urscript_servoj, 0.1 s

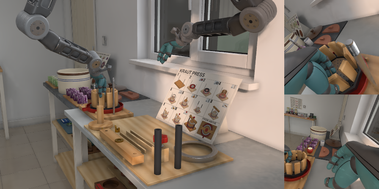R joints 0 41 -39 113 41 -32 17, 399 -67 312, -3 45 -89, 87 45 20, 20, tips 15 29 124, 23 64 125, 6 64 126, -10 40 66. L joints -14 29 -28 93 -14 -39 53, 381 252 125, 0 2 -100, -100 -8 -1, 26, tips 15 -26 125, 24 -67 126, 7 -67 125, -10 -40 65. Torso joints 761. Base. Camera -1046 -229 466, 96 17 -22, 18 -98 0
servoj([-0.0080, 0.7152, -0.6853, 1.9803, 0.7081, -0.5595, 0.3043]) # right
rq_move(202) # right
set_thumb([0.015, 0.029, 0.124]) # right
set_index([0.023, 0.064, 0.125]) # right
set_middle([0.006, 0.064, 0.126]) # right
set_ring([-0.010, 0.040, 0.066]) # right
servoj([-0.2473, 0.5027, -0.4859, 1.6165, -0.2382, -0.6824, 0.9223]) # left
rq_move(185) # left
set_thumb([0.015, -0.026, 0.125]) # left
set_index([0.024, -0.067, 0.126]) # left
set_middle([0.007, -0.067, 0.125]) # left
set_ring([-0.010, -0.040, 0.065]) # left
set_torso([0.761])
set_base([0.000, 0.000, 0.0000])

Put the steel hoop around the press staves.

set_index([0.024, 0.063, 0.125]) # right
set_middle([0.006, 0.065, 0.126]) # right
servoj([-0.2602, 0.5241, -0.4796, 1.6818, -0.2143, -0.7267, 0.9085]) # left
rq_move(184) # left
set_thumb([0.015, -0.025, 0.125]) # left
set_index([0.023, -0.067, 0.125]) # left
set_ring([-0.010, -0.040, 0.066]) # left
set_base([0.000, 0.000, -0.0001])
